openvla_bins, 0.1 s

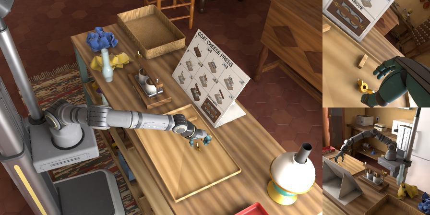R 167 160 1520, -1 67 75, 97 -19 18, 46, tips 13 10 104, 18 69 105, 4 69 105. Camera 2084, 1 -67 -74

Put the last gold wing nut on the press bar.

128 133 136 128 127 127 125 128 132 128 128 123 128 128 124 128
